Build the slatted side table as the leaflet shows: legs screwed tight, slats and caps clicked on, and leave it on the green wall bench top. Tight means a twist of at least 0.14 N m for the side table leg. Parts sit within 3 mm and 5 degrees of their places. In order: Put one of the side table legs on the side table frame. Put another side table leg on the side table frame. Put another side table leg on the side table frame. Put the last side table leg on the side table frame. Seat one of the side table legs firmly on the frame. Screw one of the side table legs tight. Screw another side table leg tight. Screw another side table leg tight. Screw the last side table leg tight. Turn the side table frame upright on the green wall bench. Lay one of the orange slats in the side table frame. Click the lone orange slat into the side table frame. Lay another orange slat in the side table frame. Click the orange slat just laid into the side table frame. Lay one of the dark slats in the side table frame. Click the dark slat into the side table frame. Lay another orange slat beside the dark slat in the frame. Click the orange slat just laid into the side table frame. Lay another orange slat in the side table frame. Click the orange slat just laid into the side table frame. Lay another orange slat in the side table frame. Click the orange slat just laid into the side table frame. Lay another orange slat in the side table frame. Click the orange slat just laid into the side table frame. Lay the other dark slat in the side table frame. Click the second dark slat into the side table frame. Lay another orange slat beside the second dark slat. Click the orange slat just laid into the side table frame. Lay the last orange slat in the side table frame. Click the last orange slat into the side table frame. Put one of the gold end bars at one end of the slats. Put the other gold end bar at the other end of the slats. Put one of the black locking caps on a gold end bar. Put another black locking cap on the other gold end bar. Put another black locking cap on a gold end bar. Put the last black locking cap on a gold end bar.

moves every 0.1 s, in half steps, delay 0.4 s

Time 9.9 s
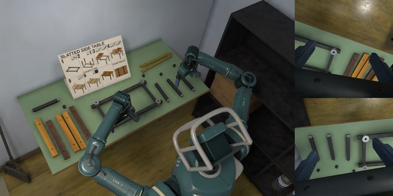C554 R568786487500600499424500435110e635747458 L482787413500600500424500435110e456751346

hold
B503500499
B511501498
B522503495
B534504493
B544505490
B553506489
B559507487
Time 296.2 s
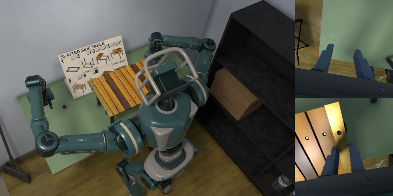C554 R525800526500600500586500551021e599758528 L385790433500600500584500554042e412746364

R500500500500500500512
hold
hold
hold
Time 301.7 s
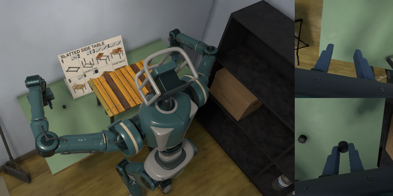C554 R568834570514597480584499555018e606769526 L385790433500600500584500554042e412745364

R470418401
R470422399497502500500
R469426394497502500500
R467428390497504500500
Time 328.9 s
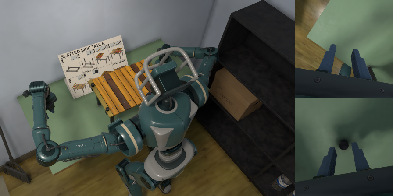C554 R545851558500600500584500555032e608770525 L391790426500600500549500587032e414747355

hold
hold
R500498500500500500468
hold
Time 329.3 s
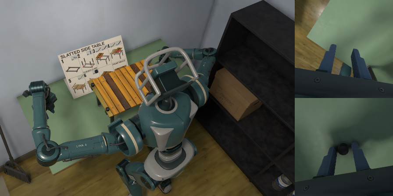C554 R545854558500600500584500555032e607772525 L391790426500600500549500587032e414747355

hold
hold
hold
hold
R499488499
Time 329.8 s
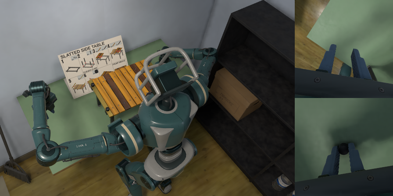C554 R545854558500600500584500555019e607772525 L391790426500600500549500587032e414747356

R499464499
R494430497
R489400492
R481380485
R473374476499502499500e499464501 Le500502500
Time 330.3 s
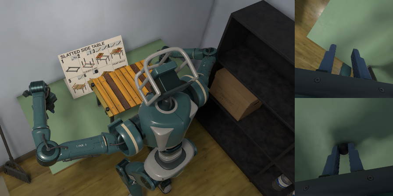C554 R545852558500600500584500555018e607772525 L391790426500600500549500587032e414747356

R467374471499504499500
R461378465499504499500
R457380458499504499500
R451384453
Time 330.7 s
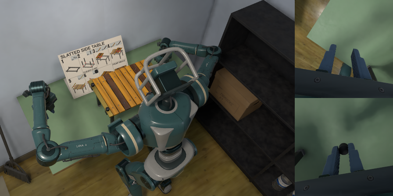C554 R542831556499600500584500555018e610767524 L391790426500600500549500587032e414747356

R448394450500504500500
R447408449e451460514
R451430450500502500500e451460511
R458454454
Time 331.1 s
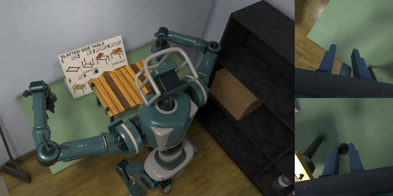C554 R534806548500600500585500553018e606760525 L391790426500600500549500587032e414748356

R470484465
R484506482
R493514493
hold
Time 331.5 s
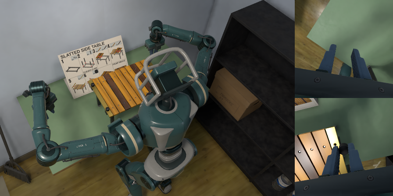C554 R524788537500600501586500551018e597752528 L391790426500600500549500587032e414748356

hold
hold
R501514501499502499500
R500528500
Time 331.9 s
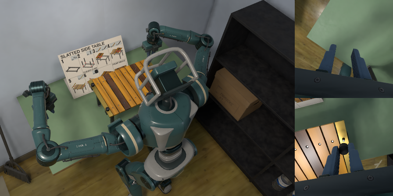C554 R521788534500600500586500551018e593751529 L391790426500600500549500587032e414748356

R500534500
R501530499
R501524499
R500518500
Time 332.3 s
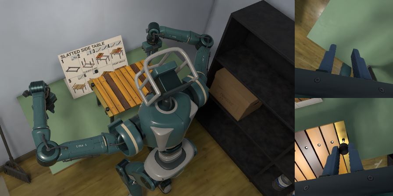C554 R521790534501600500586500550018e593751529 L391790425500600500549500587032e414748356

R500514500
R500512500
hold
hold
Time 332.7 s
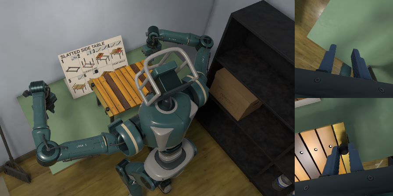C554 R521796534501600500586500550018e594754529 L391790426500600500549500587032e414748356

hold
R500506500
R500512500
R500514500
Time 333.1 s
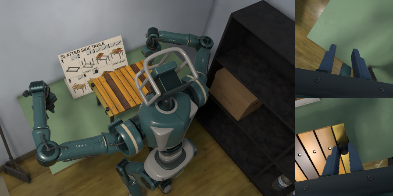C554 R521798534501600500586500550018e594755529 L391790426500600500549500587032e414748356

R500512500499500501500
R500514500
hold
R501506499
R500500500
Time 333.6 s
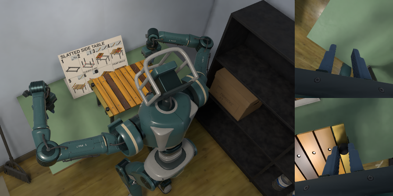C554 R521799534500600500586500550018e594755529 L391790425500600500549500587032e414748356

hold
hold
R500498500500500500540
R500498500500500500540
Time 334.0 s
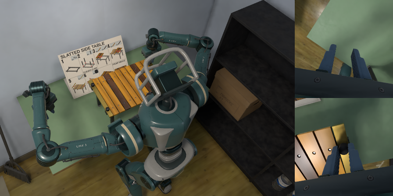C554 R521799534500600500586501550018e595755529 L391790425500600500549500587032e414748356

R500500500500500500535
hold
hold
hold
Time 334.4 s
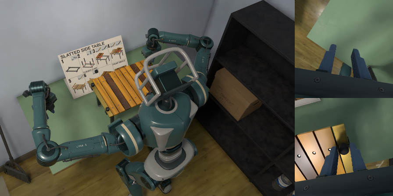C554 R521799534500600499586501550029e594755529 L391790426500600500549500587032e414748356

R501496501
R501480501
R501460504
R509438520
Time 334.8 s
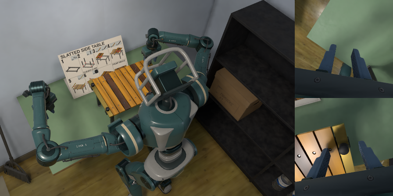C554 R521799534500600499586501550058e595755529 L391790426500600500549500587032e414748356

R520424536
R526426548e507472493
R526438548
R520454536501500499500
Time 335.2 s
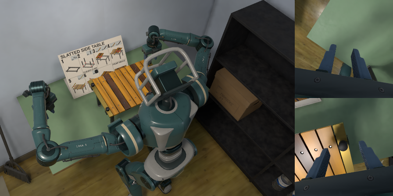C554 R521794534500600499586501550059e594754529 L391790426500600500549500587032e414748356

R513472521
R504486510
hold
hold
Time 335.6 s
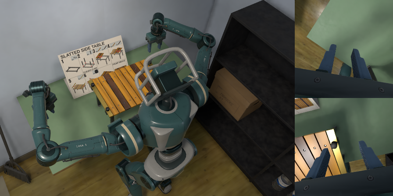C554 R526779544499600499586501550059e595749528 L391790426500600500549500587032e414747356

hold
hold
hold
hold
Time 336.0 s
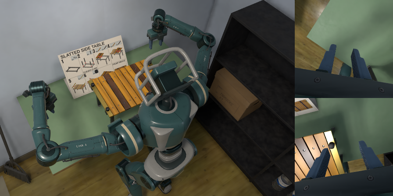C554 R527777546500600499586500550059e595748528 L391790426500600500549500587032e414748356

hold
hold
hold
hold
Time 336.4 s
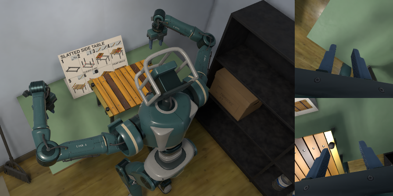C554 R527777545500600499586500550059e595748528 L391790426500600500549500587032e414748356

hold
hold
hold
hold
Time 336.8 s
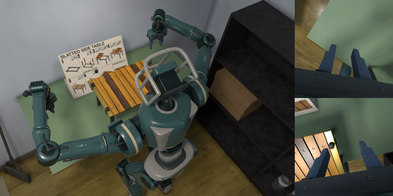C554 R527777545500600499586500550059e595748528 L391790426500600500549500587032e414748356

done
